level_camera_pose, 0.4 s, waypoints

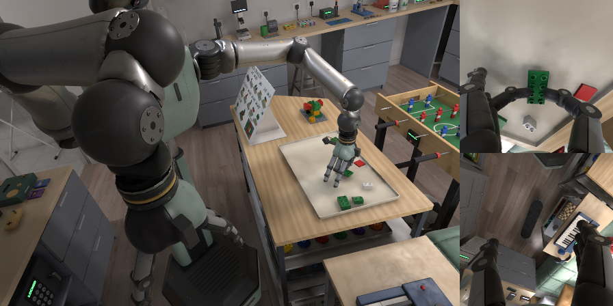R -119 346 215, 0 100 0, 72 0 69, 126, tips 0 -75 145, 23 74 147, 0 74 147, -23 74 147. L 320 804 841, -1 100 -1, 77 1 64, 17, tips 0 20 129, 23 -85 142, 0 -15 130, -23 -87 141. Base. Camera 1631, -11 60 79, 99 17 0
R470587304500600500572500569126t500500500i500500500m500500500r500500500 L580701460499600499577501564017t500500500i500500500m500500500r500500500 B500500500

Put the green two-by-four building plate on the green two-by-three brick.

L580691474500600500581500558002t500494497i500506503m500507496
